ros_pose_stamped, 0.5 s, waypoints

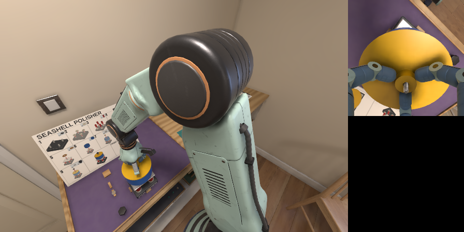R 383 79 1020, -1 0 -100, -18 98 0, 29, tips 0 -24 132, 20 11 132, -19 10 132. Base. Camera 34 154 1571, 58 -50 -64, -65 -76 0
pose: {position: {x: 0.3829, y: 0.0791, z: 1.0196}, orientation: {x: 0.092, y: -0.996, z: 0.000, w: 0.006}}
gripper: {position: 0.0293}
thumb: {thumb_x: 0.0000, thumb_y: -0.0236, thumb_z: 0.1317}
index: {index_x: 0.0196, index_y: 0.0106, index_z: 0.1321}
middle: {middle_x: -0.0195, middle_y: 0.0103, middle_z: 0.1319}
base: {forward: 0.0000, left: 0.0000, turn_left: 0.000}

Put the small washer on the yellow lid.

pose: {position: {x: 0.3829, y: 0.0791, z: 1.0291}, orientation: {x: 0.092, y: -0.996, z: 0.000, w: 0.006}}
gripper: {position: 0.0335}
thumb: {thumb_x: 0.0000, thumb_y: -0.0246, thumb_z: 0.1327}
index: {index_x: 0.0210, index_y: 0.0118, index_z: 0.1321}
middle: {middle_x: -0.0218, middle_y: 0.0124, middle_z: 0.1320}
